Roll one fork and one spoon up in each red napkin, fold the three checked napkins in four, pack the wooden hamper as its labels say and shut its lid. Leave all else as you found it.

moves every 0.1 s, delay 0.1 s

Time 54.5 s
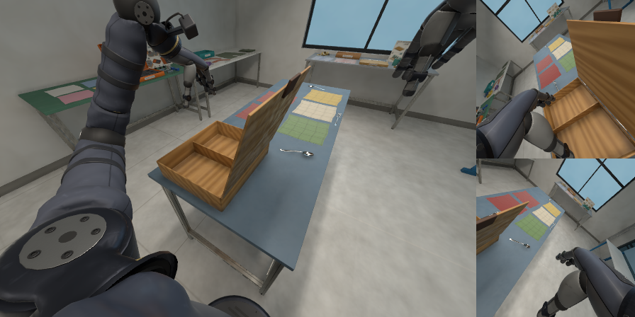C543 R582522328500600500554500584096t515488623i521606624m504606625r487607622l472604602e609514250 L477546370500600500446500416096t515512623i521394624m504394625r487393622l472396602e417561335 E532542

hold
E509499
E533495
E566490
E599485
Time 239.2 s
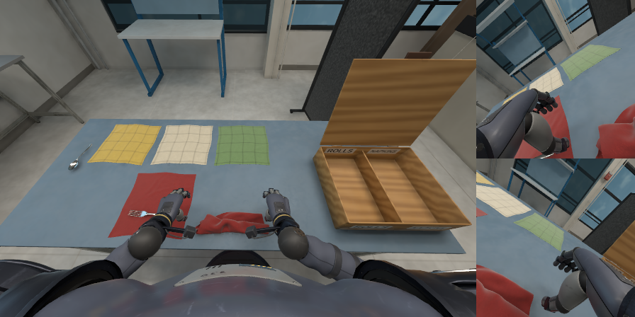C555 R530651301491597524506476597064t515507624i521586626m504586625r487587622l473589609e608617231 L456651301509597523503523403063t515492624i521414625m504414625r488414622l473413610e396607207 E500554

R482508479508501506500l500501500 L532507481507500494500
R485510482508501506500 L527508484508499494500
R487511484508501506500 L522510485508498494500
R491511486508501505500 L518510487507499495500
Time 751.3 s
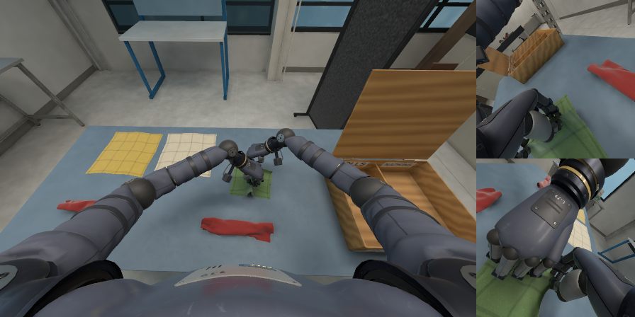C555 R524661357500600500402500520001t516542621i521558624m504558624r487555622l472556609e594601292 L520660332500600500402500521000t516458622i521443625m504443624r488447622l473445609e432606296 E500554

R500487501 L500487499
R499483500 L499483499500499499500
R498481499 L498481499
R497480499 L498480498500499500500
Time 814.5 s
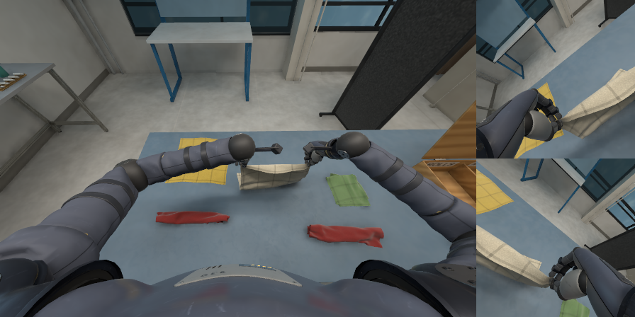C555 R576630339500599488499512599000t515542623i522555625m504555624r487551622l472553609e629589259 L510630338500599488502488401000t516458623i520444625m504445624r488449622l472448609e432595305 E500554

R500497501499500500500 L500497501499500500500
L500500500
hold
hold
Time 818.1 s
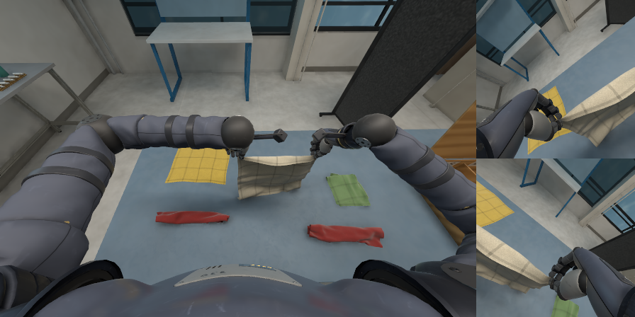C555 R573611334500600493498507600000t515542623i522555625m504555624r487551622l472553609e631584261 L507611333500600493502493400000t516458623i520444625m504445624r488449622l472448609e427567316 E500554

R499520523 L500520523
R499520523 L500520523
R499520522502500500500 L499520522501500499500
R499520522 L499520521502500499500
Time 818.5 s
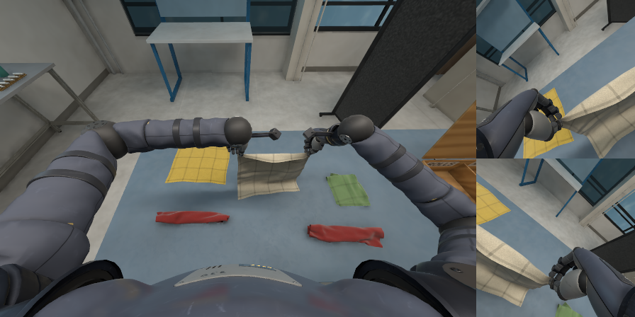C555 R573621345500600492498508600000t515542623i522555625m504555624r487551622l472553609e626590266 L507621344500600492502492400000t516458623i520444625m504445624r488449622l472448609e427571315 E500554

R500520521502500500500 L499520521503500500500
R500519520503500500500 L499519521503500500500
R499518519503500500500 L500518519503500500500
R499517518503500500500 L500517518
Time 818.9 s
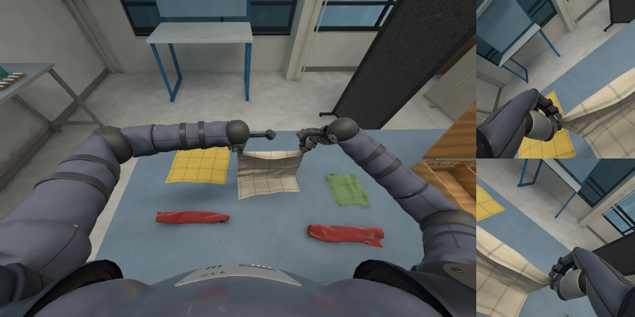C555 R573630355500600495498505600000t515542623i522555625m504555624r487551622l472553609e622594269 L507629354500600495502495400000t516458623i520444625m504445624r488449622l472448609e428574314 E500554

R500515517e492504506 L499515517502500500500
R499514516502500500500e493503506 L499514515502500500500
R499512514502500500500 L499512513502500500500
R499510511502501500500 L500510511502500500500
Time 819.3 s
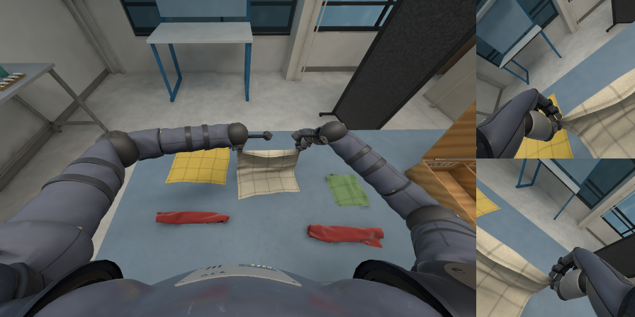C555 R573637362500600498498502600000t515542623i522555625m504555624r487551622l472553609e618597272 L507637361500600498502498400000t516458623i520444625m504445624r488449622l472448609e430577314 E500554

R500505506 L500506507
hold
R500500500
hold
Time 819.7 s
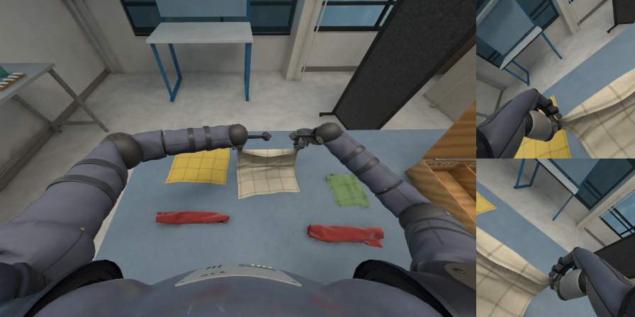C555 R573640366500600500499500600000t515542623i522555625m504555624r487551622l472553609e616598273 L507640364499600499502499400000t516458623i520444625m504445624r488449622l472448609e431579313 E500554

hold
hold
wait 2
R500500499 L500500499
R501503495502499500500 L500503495502500500500
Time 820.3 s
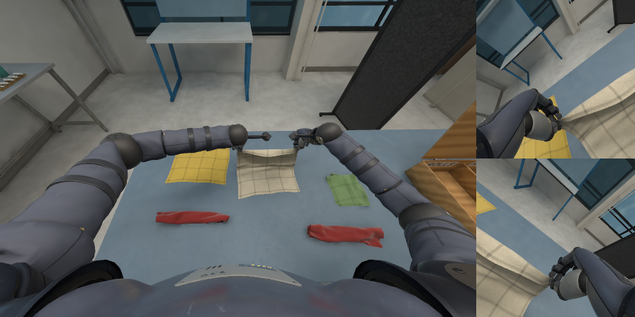C555 R573640366500600500499500600000t515542623i522555625m504555624r487551622l472553609e616598273 L507640364500600500502500400000t516458623i520444625m504445624r488449622l472448609e431579313 E500554

R501507491503499500500 L500507489503499500500
R501510487503499500500 L501510485504499500500
R500511485504498500500 L501511483504499500500
R501513484505498500500 L501513482505498500500
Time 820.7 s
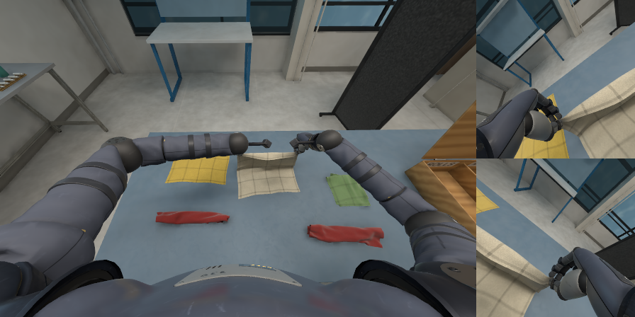C555 R573643362500600504497496600000t515542623i522555625m504555624r487551622l472553609e618599269 L507643360500600504503504400000t516458623i520444625m504445624r488449622l472448609e430581312 E500554

R501514484505498501500 L501515481505498500500
R501516484505499501500 L502517480505498500500t500492497e502511495
R501518483505499500500 L502517480504499500500
R501519483505498500500 L502519479504499501500
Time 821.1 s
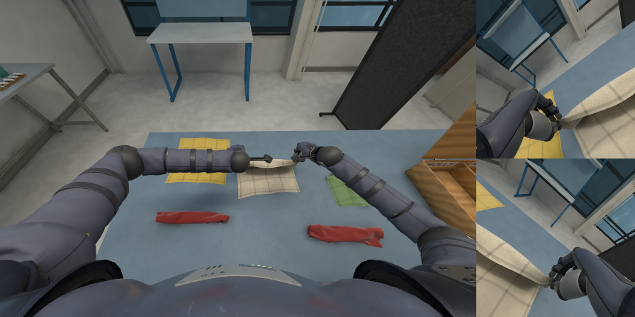C555 R573650355499599512495488599000t515542622i522555625m504555624r487551622l472553609e621600260 L507649352500599512506512401000t516458623i520444625m504445624r488449622l472448609e430586310 E500554

R501520483504498501500 L501520479505498501500
R501520483504499501500 L501520479505498500500
R501520484504499500500 L502520480504499500500
R501520484504499500500 L502520480503499500500
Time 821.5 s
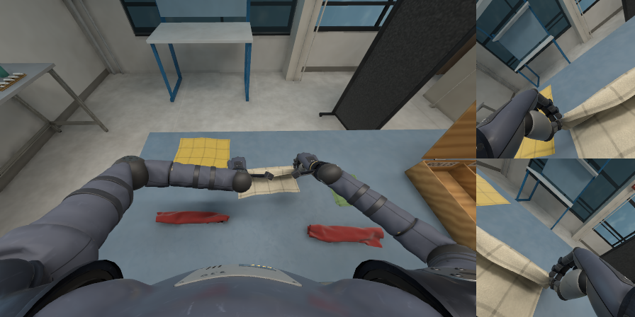C555 R574658348498598518492482598000t515542622i522555625m504555624r487551622l472553609e622602251 L508658343499598518508518402000t516458623i520444625m504445624r488449622l472448609e431593306 E500554

R501520484503499500500 L502519481503499500500e507513493
R501518485502499500500 L502518482502499501500e507511494
R501517486502499500500i499494498 L501517483502499501500e507511493
R501516487 L501516484
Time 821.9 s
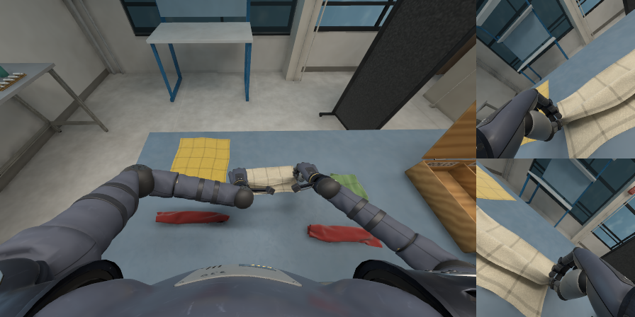C555 R574666342498597522491478597000t515542622i522555625m504555624r487551622l472553609e621605243 L508666335498598522509522403000t516458623i520444625m504445624r488449622l472448609e434599303 E500554

R501515488501499500500 L501515485501499500500
R501512490 L501513487
R501510491501500500500 L501510489501500500500
R500506495 L501505494501500500500
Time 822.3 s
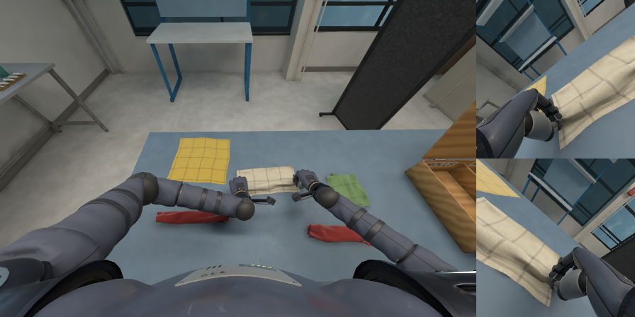C555 R574672337498597524490476597000t515542622i521555625m504555624r487551622l472553609e620606238 L509672329497597523510524403000t516458623i520444625m504445624r488449622l472448609e436604299 E500554

R500502498 L500502498
hold
hold
hold
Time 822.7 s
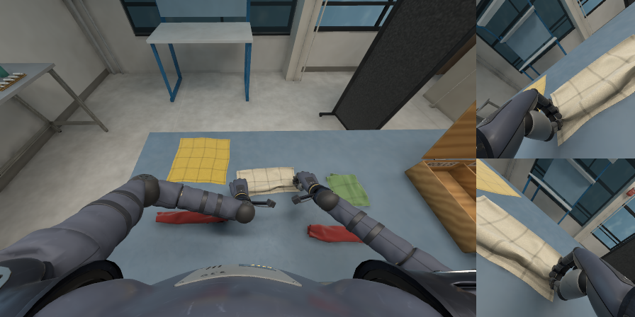C555 R575673336498597524490476597000t515542622i521555625m504554624r487551622l472553609e619607236 L509673328497597524510524404000t516458623i520444625m504445624r488449622l472448609e437605298 E500554

hold
hold
hold
R500499501
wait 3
R500497500496500500500 L500497500496500499500
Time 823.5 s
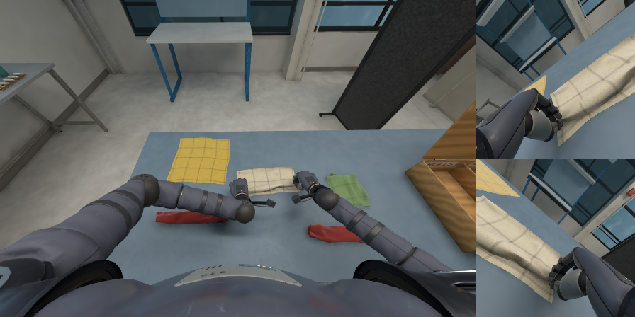C555 R575673336498597524490476597000t515542622i521555625m504554624r487551622l472553609e619607236 L509673329497597524510524403000t516458623i520444625m504445624r488449622l472448609e437605298 E500554

R500493501492500499500 L499493500491500499500
R500490502488500499500 L498491502488500499500
R500490501486500498500 L499490502486500499500e492488508
R500491501484500498500 L500490502484500498500e493487509
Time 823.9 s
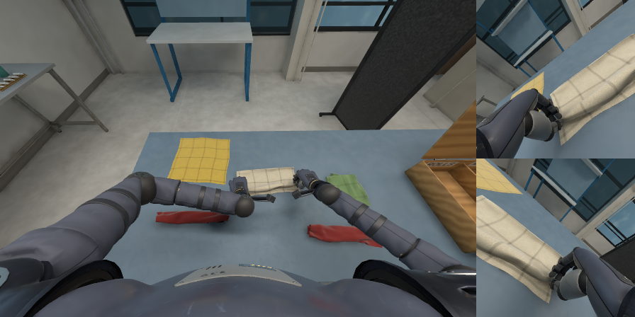C555 R575671336498599516490483598000t515542622i521555625m504554624r487551622l472553609e622603242 L509671328498599516510516402000t516458623i520444625m504445624r488449622l472448609e434603300 E500554

R500492501483500498500 L500491501483500498500e493489507
R500492502483500498500 L499493502483500498500e494491506
R499493502483500498500 L499493502483500498500e496491506
R499494502483499498500 L499494502484500498500
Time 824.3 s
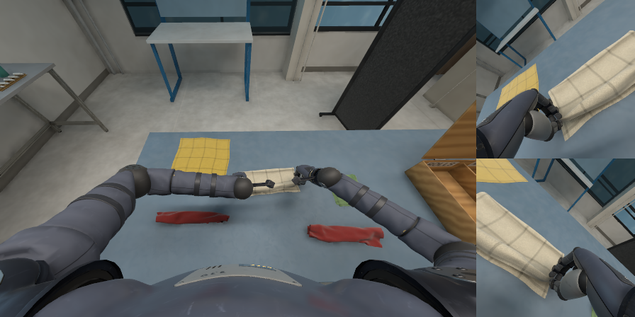C555 R575667336501599490490510599000t515542622i521555625m504554624r487551622l472553609e624599253 L509667328501599489510489401000t516458623i520444625m504445624r488449622l472448609e432598303 E500554

R499495502485499499500 L500496502485500498500
R500497502487500499500 L500497502487500498500
R500499501489500499500 L500498501490500499500
R500503500493500499500 L500503501493500499500
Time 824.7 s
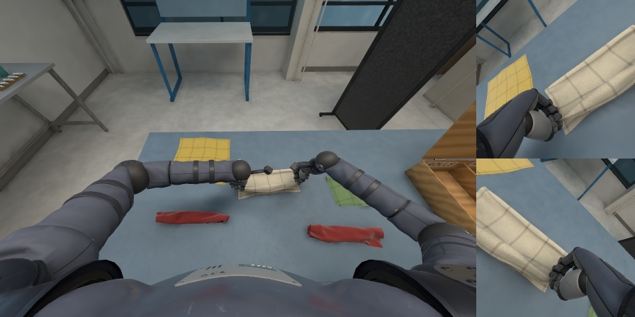C555 R575665336503595470490530595000t515542622i521555625m504554624r487551622l472553609e621599262 L509665328503595469510469405000t516458623i520444625m504445624r488449622l472448609e431596304 E500554

R500508501496500499500 L500508501496500500500
R499510501497500499500 L499511501497500500500
R500511502498500500500e495501506 L500511501498500499500
R500511502500500500500 L500510502
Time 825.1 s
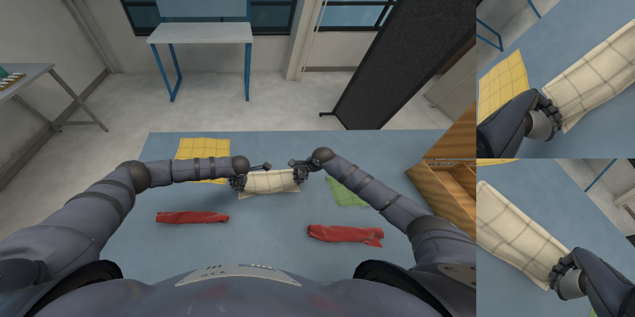C555 R575667336504592460490540591000t515542622i521555625m504554624r487551622l472553609e618601266 L509667328504591460510460409000t516458623i520444625m504445624r488449622l472448609e432596304 E500554

R500509503502500500500 L500509502502500500500
R500508504504500500500 L500508502504500501500
R500506504505500500500 L500506502505500501500
R500504504504500501500 L500504503504500501500
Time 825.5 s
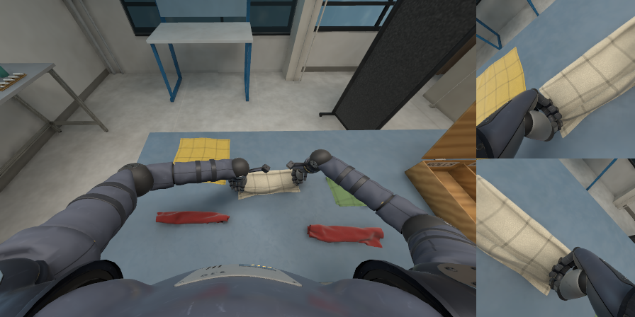C555 R575672337504592462490539592000t515542622i521555625m504554624r487551622l472553609e617602266 L509672329504592461509461408000t516458623i520444625m504445624r488449622l472448609e433598303 E500554

R500502504503500501500 L500503503503500500500
R500501503 L500502502502500500500
hold
hold
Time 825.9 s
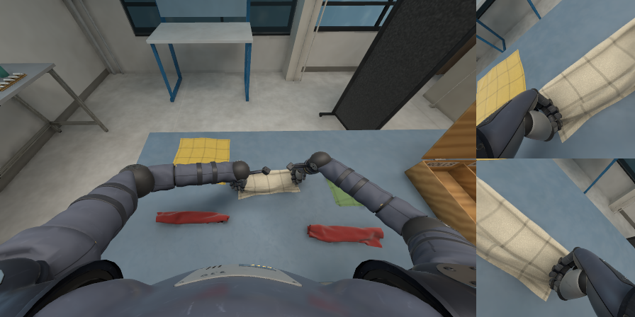C555 R575673339504594466490534593000t515542622i521555625m504554624r487551622l472553609e617602266 L509673330504594466510466407000t516458623i520444625m504445624r488449622l472448609e433599303 E500554

hold
R500492502503500500500 L499491502502500500500
R500483505506500500500 L499483505505500501500e496492506
R499477507507500501500 L500477508507500501500e496489508
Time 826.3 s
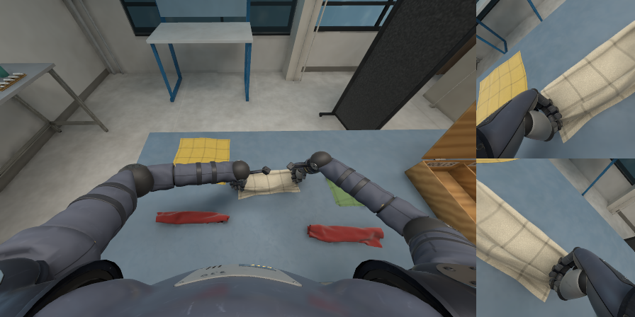C555 R575671340504595469490532594000t515542622i521555625m504554624r487551622l472553609e617602265 L508671331503595468510468406000t516458623i520444625m504445624r488449622l472448609e433598303 E500554

R499475508508500501500 L500475509508500501500e497489507
R500474512509500501500 L500474513509500501500
R499474515509500501500 L499475516509500501500
R497474519507500501500 L498474521508500501500
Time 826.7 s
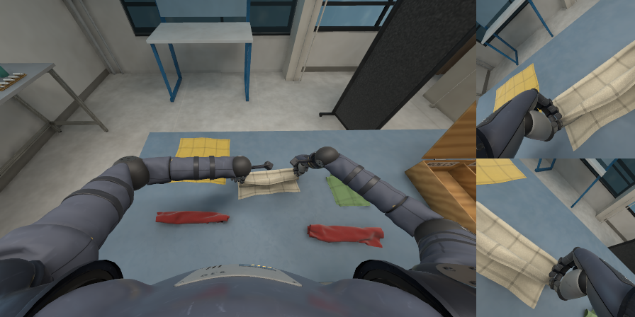C555 R574660345502598481490519598000t515542622i521555625m504554624r487551622l472553609e620599264 L509660337502598480510480403000t516458623i520444625m504445624r488449622l472448609e431593306 E500554

R496474524506500501500 L497474524506500501500
R496476528505500501500 L496476528505500501500
R496481530505500501500 L495481530505500500500e499485508
R497488530505500501500 L496488530505500500500
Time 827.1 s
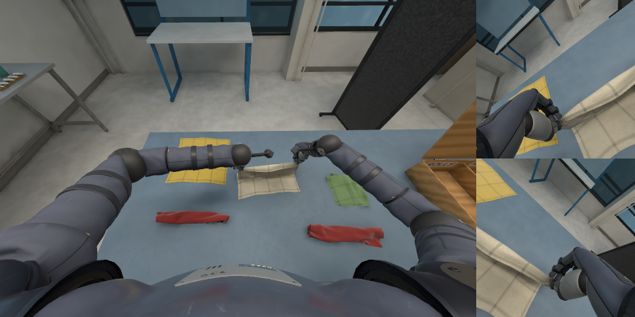C555 R573649356501599489489511599000t515542622i521555625m504554624r487551622l472553609e619598268 L507650348501599489510489401000t516458623i520444625m504445624r488449622l472448609e431588309 E500554

R498495529505500500500 L497495529505500501500
R499500528505500500500 L499499528505500501500
R499502526505500500500 L499501527505500500500
R500504523504500501500 L500504523504500500500
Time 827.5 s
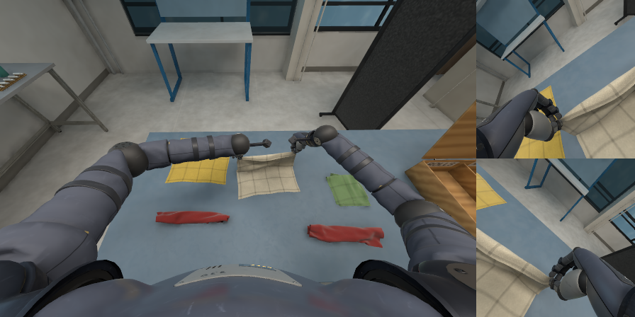C555 R573648369501600496489504599000t515542622i521555625m504554624r487551622l472553609e614599275 L506648361500600496510496401000t516458623i520444625m504445624r488449622l472448609e432585311 E500554

R499505518503500501500 L500505518503500500500
R499503506503500500500 L500503506503500500500
R500499494 L500500493e497499500
R501497485502501500500 L500498485502500500500
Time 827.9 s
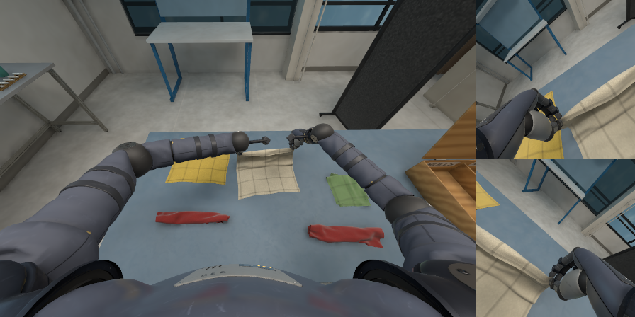C555 R572649374500600500489500599000t515542622i521555625m504554624r487551622l472553609e611600278 L506649366500600500510500401000t516458623i520444625m504445624r488449622l472448609e435585311 E500554

R501498482503501500500 L500497483503500500500
R500499482503500501500 L500500481
R501500481502500501500 L500500481502500501500
R501501480501500500500e513496484 L501501480
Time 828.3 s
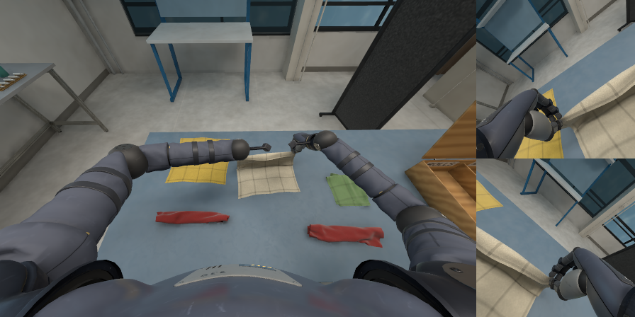C555 R572648367499600504490496599000t515542622i521555625m504554624r487551622l472553609e615600272 L506649359500600504510504401000t516458623i520444625m504445624r488449622l472448609e432586311 E500554

R500502478 L501502478501500500500
R500504477 L500504477
R501507477 L500507477e498505497
R501509478 L501509478e500505497
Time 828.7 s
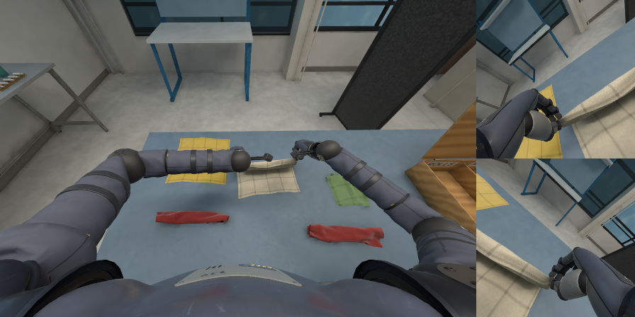C555 R573650358500600505490495599000t515542622i521555625m504554624r487551622l472553609e620599265 L506650350500600505510505401000t516458623i520444625m504445624r488449622l472448609e430589309 E500554

R501510479 L501510479499500500500e500507496
R502512480497500500500 L503512480497500500500e501508495
R503514481495500500500 L504514481495500500500e503509495
R504516483495500499500 L504516483494500500500e504509495
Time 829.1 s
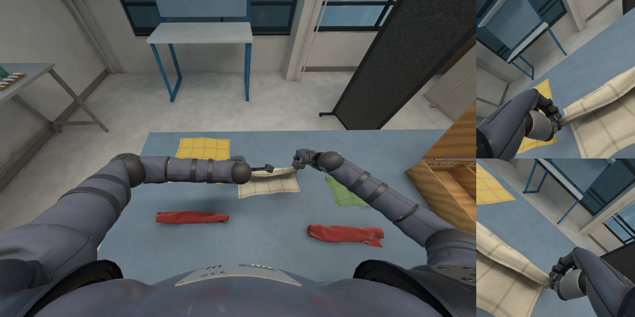C555 R573655349500600503490497599000t515542622i521555625m504554624r487551622l472553609e623599258 L507655341500600503510503401000t516458623i520444625m504445624r488449622l472448609e430592307 E500554

R503518484495500499500 L503517485495500499500e503509495
R502517487494500499500 L502517487494500499500e502508496
R501516489493500499500 L501516489493500499500e501506496
R500515493492500500500 L500516492493500499500
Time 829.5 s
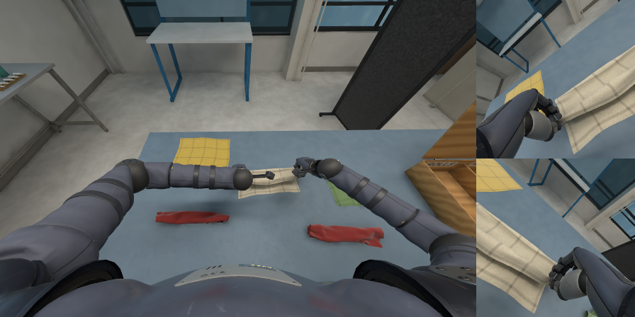C555 R574662342501600494490506599000t515542622i521555625m504554624r487551622l472553609e623599256 L508662334501600494510494401000t516458623i520444625m504445624r488449622l472448609e431595305 E500554

R500515496493500500500 L500516495493500499500
R499516498494499499500 L500515499494500499500
R499515501494500499500 L500514501494500499500
R500513503495500499500 L500514503495500499500
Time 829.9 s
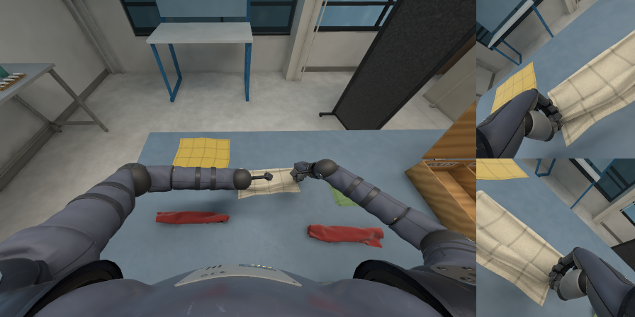C555 R574668340501599486489515598000t515542622i521555625m504554624r487551622l472553609e621601258 L509668332502599485510485402000t516458623i520444625m504445624r488449622l472448609e432598303 E500554

R500512503496500499500 L500512504496500500500
R500507502 L500507502498500500500
L500502500
R500499500500500500500
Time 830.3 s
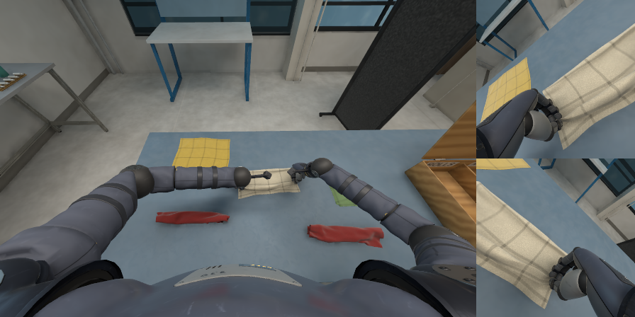C555 R574673341502598480490521597000t515542622i521555625m504554624r487551622l472553609e618603261 L509673333502598479510479403000t516458623i520444625m504445624r488449622l472448609e433599302 E500554

hold
hold
hold
R500502498504500501500 L500501499504500501500
R500502496508500501500t501503499i500497499m500501500r500503500l500503500 L500502497508500501500t500497499i500504499m500499500r500497500l500497500
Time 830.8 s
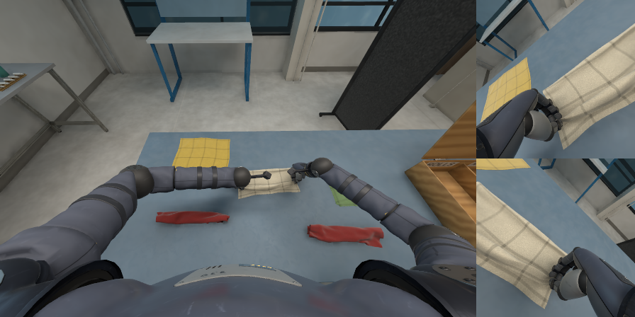C555 R574673341502598479490521597000t515542622i521555625m504554624r487551622l472553609e618603261 L509673333502598479510479403000t516458623i520444625m504445624r488449622l472448609e433599302 E500554

R501501494511500501500t500492501i500506500m500508501r500511500l500508500 L500502493511500501500t499508501i501495500m500492501r500489500l499489500e501504498
R501501492513500501500t500491502m500506501r500508499l499509500 L500500492513500501500t499509502i501496500m500495501r500491500l500491500
R500500492513500502500t500483502i500514501m500512501r500510499l499513500 L501498492513500501500t499517501i500487500m500488500r500485500l500488500
R500496493511500502500t500493501i500505500m500504500r500505500l500507500 L501496492511500501500t500506501i500496500m500497500r500496500l501495500
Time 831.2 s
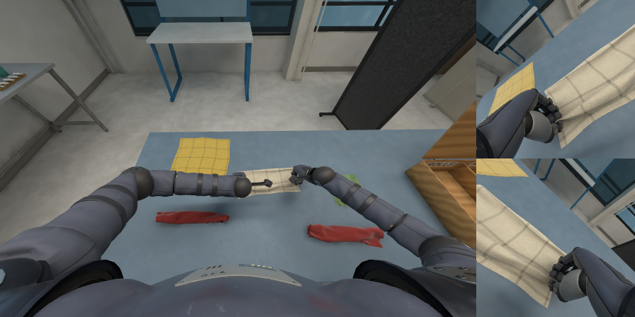C555 R574673340501600492490508599005t515539623i521558625m504559625r487558622l472558609e621603253 L508673332501600492510492401005t516461623i521442625m504441625r488442622l472441609e433600302 E500554

R500490495507500501500t500489500i500509500m500510500r500511500l500510500 L500491495507500501500t500510500i500490500m500491500r500491500l501490500
R500485498t500498500i500502500m500502500r500505500l501504500 L500485499t500503500i500497500m500497500r500497500l500495500
R500481502498500499500t500490500i500510500m500509500r500511500l501510500 L499478503497500500500t500511500i500489500m500489500r500489500l500489500
R499479504496499499500t500497500i500503500m500502500r500503500l501503500 L499475505494501500500t500503500i500498500m500498500r500497500l500497500e495486510
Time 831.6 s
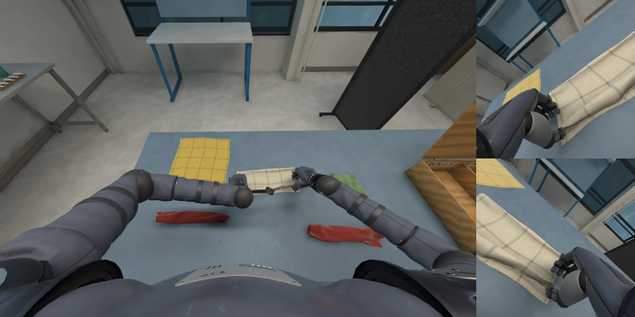C555 R574670338499600505490494599029t515525624i521568625m504569625r487568621l472570610e623602247 L509670330500600505510505401027t515474624i521432625m504432625r487432622l473430610e433601301 E500554

R500481505496497500500t500492500i500508500m500508500r500508500l500508500 L499479505496505500500t500509500i500492500m500492500r500492500l500492500e492484510
R501485505497495500500t500497500i500502500m500503500r500502500l500503500 L499486503498511500500t500503500i500497500m500498500r500498500l500497500
R501487505499492500500t500494500i500505500m500506500r500505500l500506500 L496489501500515500500t500506500i500494500m500494500r500495500l500494499
R502488506500489500500t500497500m500503500l500502499 L493490501500516500500t500503500i500497500m500497500l500498499
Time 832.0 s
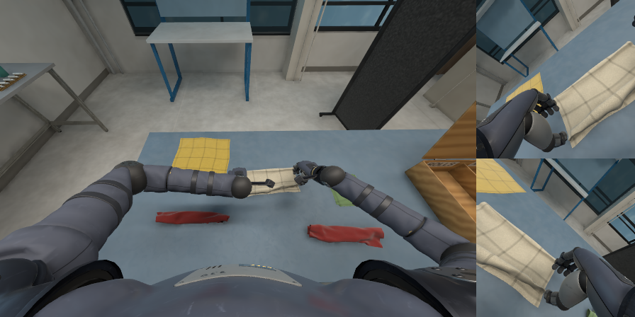C555 R575662339500600501486499599044t515518624i521576625m504576625r487577621l472579610e626597251 L508661331500600500502500400044t515483624i521423625m504423625r487423622l472421610e429595304 E500554

R503490506500488500500t500496500i500504500m500503500r500504500l500503499 L490492501500516500500t500503500i500497500m500497500r500496500l500497500
R505492507500489500500m500502500l500502500 L489493501500516500500t500502500i500498500m500498500
R506495507500489500500 L488495501500515500500e477483500
R506496507500490500500 L487497500499514500500
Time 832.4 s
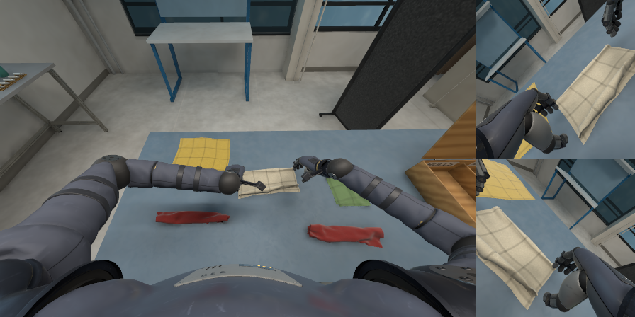C555 R576657342500600500470500595052t515514624i521580625m504580625r487581621l472583609e629592254 L505657332500600500478500402051t515486624i521420625m504420625r487419622l472417609e420590305 E500554

R505497505500492500500 L487498500499512499500
R505498504500493500500 L489499500500510499500
L493499500
L498500500500502500500
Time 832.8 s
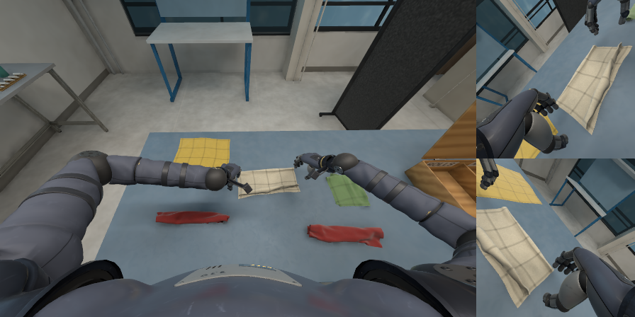C555 R578656344500600500457500590053t515513624i521581625m504581625r487581621l472583609e630589257 L499656332500600500461500408053t515487624i521419625m504419625r487419622l472417609e412584304 E500554

hold
L500500500
R499500500500499500500
R497500501500497500500 L499500499500503500500
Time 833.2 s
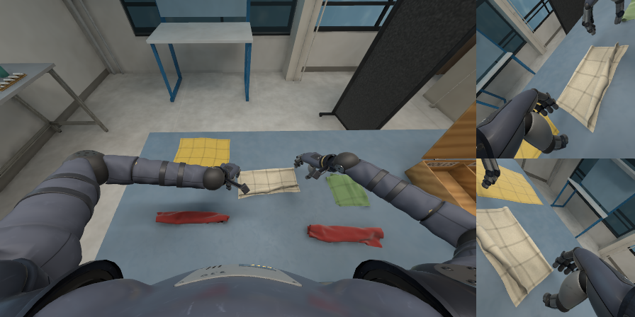C555 R579656345500600500456500590053t515513624i521581625m504581625r487581621l472583609e630588257 L499656332500600500459500409053t515487624i521419625m504419625r487419622l472417609e411584304 E500554

R494500503500494500500 L500500499500506500500
R492500504500492500500 L500500499500507500500
R491500504500491500500 L501500498500508500500
R490501504500490500500 L501500498500510500500
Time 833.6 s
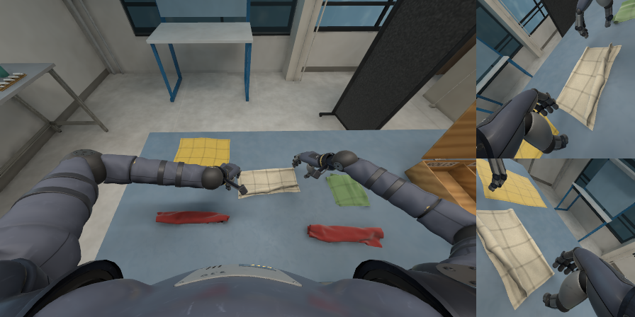C555 R576656346500600500449500586053t515513624i521581625m504581625r487581621l472583609e629589259 L499657331500600500453500412053t515487624i521419625m504419625r487419622l472417609e410583304 E500554

R488501504500488500500 L502499498500511500500
R487501504500488500500 L502500498500512500500e498489504
R486502504500487500500 L502500497500512500500
R486502505500487500500 L502500498500513500500
